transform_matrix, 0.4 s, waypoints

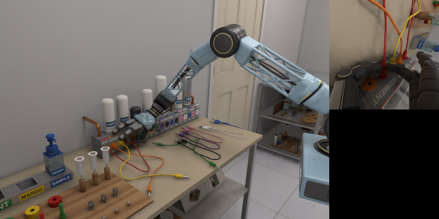R 920 60 849, 37 64 -68, 17 67 72, 7, tips 0 -18 157, 30 95 177, 0 13 159, -30 95 176. Base. Camera 244 987 1415, 43 -84 -33, -89 -46 0
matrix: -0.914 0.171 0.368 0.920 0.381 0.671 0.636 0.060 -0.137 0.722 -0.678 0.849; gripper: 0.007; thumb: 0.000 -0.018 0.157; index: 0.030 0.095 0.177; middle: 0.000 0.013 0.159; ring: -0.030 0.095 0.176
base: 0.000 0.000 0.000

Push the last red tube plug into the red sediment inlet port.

matrix: -0.914 0.170 0.368 0.935 0.381 0.671 0.636 0.054 -0.139 0.722 -0.678 0.849; gripper: 0.000; thumb: 0.000 0.004 0.142; middle: 0.000 -0.022 0.132
